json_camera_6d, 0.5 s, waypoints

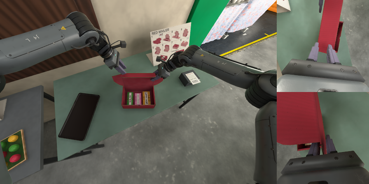R 101 -101 668, -62 38 69, -1 -88 47, 24. L -89 -132 562, 43 41 80, 2 88 -47, 30. Base. Head 0 62. Camera 732, 0 -47 -88
{"right": {"position": [0.101, -0.101, 0.668], "rotation": [-0.788, -0.280, -0.549, -0.015, -0.882, 0.471], "gripper": 0.024}, "left": {"position": [-0.089, -0.132, 0.562], "rotation": [0.901, -0.216, -0.377, 0.017, 0.885, -0.466], "gripper": 0.030}, "base": [0.000, 0.000, 0.000], "head": [0.000, 1.082]}

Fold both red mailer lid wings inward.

{"right": {"position": [0.140, -0.099, 0.675], "rotation": [-0.879, -0.216, -0.425, -0.013, -0.881, 0.473], "gripper": 0.024}, "left": {"position": [-0.188, -0.129, 0.607], "rotation": [0.903, -0.213, -0.372, 0.017, 0.885, -0.466], "gripper": 0.030}, "base": [0.000, 0.000, 0.000], "head": [-0.001, 1.082]}
